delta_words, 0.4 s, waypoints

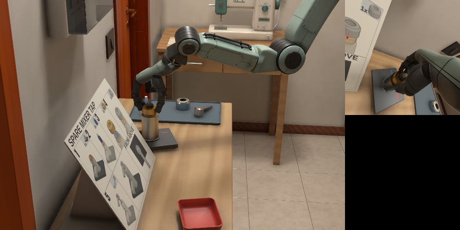R -72 656 1551, 0 100 1, -89 0 46, 41, tips 20 26 149, 30 86 150, 8 86 149, -13 48 72. Base. Camera 790, 0 41 91, 100 0 0

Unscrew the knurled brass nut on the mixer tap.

R left 1 ccw 30 close 15t500515497i499493499m500493498r500502496 B500500500
